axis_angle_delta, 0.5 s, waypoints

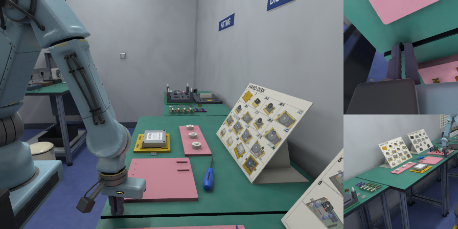R -74 -367 838, 0 1 -100, -20 -98 0, 6. Base. Camera -508 -496 1219, 96 -3 -29, -3 -100 0

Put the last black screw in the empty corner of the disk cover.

position: 4.5 -0.2 5.2; rotation: -0.35 0.78 0.52 5.5; gripper: 0.0
